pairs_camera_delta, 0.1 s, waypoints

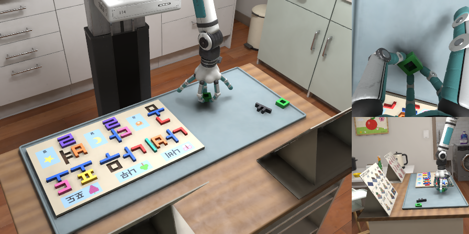R 122 -87 1428, -1 76 64, 9 64 -76, 43, tips 0 -28 147, 106 -35 135, 17 24 146, -17 24 146, -105 -34 136. Base. Camera 1698, 1 -76 -65

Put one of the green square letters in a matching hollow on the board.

position x=-40 y=+9 z=-58 rotation rx=+0.2 ry=-11.2 rz=-9.3 grip=-14 thumb thumb_x=+0 thumb_y=+3 thumb_z=-2 index index_x=-4 index_y=+1 index_z=+3 middle middle_x=-1 middle_y=-2 middle_z=-1 ring ring_x=+1 ring_y=-2 ring_z=-1 little little_x=+2 little_y=+1 little_z=+1 | base forward=+0 left=+0 turn_left=+0.0
